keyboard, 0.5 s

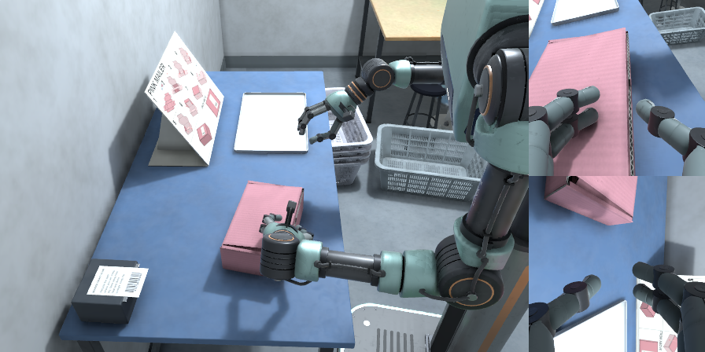R 104 699 993, -74 65 -18, -66 -75 -1, 30, tips 0 -24 146, 12 23 147, -12 23 147. L 35 768 716, 10 55 83, 95 19 -24, 35, tips 0 27 145, 12 -24 146, -12 -25 146. Base. Camera 877, -2 65 76, 100 2 0

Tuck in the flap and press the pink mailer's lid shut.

R> a5 r8 w10 i4 j1 L> a3 f9 w1 k2 l9 x1 middle 0 -1 1
